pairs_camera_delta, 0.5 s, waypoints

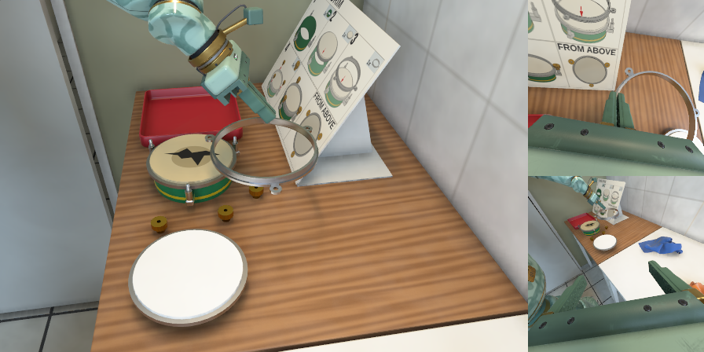R -210 204 109, 36 -13 92, 93 13 -34, 110. L 5 -106 702, 63 61 47, -1 61 -79, 2. Base. Camera 504, 0 -79 -62

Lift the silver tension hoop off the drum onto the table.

R: position x=+0 y=+0 z=+0 | L: position x=+69 y=+78 z=-4 rotation rx=-1.0 ry=-3.3 rz=-3.0 grip=-2 | base forward=+0 left=+0 turn_left=+0.0
